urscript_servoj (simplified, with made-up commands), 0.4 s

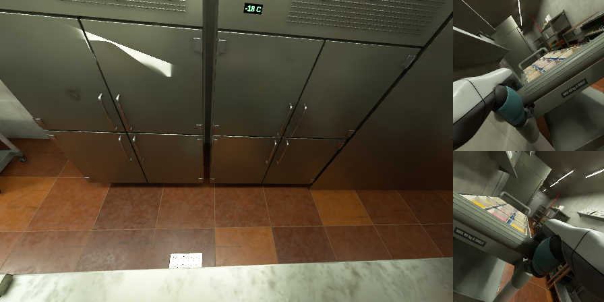R joints 33 13 -28 100 -3 -57 28, 784 -47 47, 42 5 -91, 90 11 42, 21, tips 22 41 153, 30 64 154, 6 101 154. L joints 19 24 -10 112 -2 -59 30, 716 285 45, 42 7 -90, -89 -13 -43, 0, tips 22 -47 150, 30 -60 151, 7 -56 149. Torso joints 558. Base. Camera 4014 -572 1108, -2 66 -75, 99 13 9
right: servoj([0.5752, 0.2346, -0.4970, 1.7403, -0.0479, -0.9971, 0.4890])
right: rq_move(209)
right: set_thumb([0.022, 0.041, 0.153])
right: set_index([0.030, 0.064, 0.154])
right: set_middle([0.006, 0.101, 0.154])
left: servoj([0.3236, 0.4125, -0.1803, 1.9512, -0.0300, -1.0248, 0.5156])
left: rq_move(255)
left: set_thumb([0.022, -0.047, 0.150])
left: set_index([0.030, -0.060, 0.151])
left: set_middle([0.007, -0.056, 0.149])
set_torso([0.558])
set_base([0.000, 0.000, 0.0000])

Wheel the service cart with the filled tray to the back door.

right: servoj([0.5527, 0.2618, -0.4773, 1.7635, -0.0396, -0.9999, 0.4901])
right: rq_move(255)
right: set_thumb([0.027, 0.080, 0.135])
right: set_index([0.029, 0.041, 0.141])
right: set_middle([0.006, 0.082, 0.150])
left: servoj([0.3522, 0.3945, -0.2092, 1.9411, -0.0268, -1.0445, 0.5011])
left: set_thumb([0.027, -0.080, 0.134])
left: set_index([0.028, -0.039, 0.140])
left: set_middle([0.007, -0.054, 0.147])
set_torso([0.559])
set_base([0.000, 0.000, 0.0028])
